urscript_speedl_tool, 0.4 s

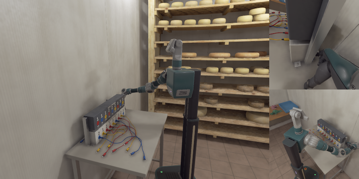R -179 699 1675, 15 95 -29, -84 -3 -54, 72, tips 15 -12 123, 15 105 124, 6 43 74, -10 40 66, -22 39 59. Base. Camera 733, -1 27 96, 100 2 0

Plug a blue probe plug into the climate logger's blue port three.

speedl(in_tool([0.021, 0.040, 0.022, 0.05, -0.17, -0.18]), a=5)
rq_move(65)
set_thumb([0.000, 0.000, 0.000])
set_index([0.000, 0.000, 0.000])
set_middle([0.000, 0.000, 0.000])
set_ring([0.000, 0.000, 0.000])
set_little([0.000, 0.000, 0.000])
set_base([0.000, 0.000, 0.000])
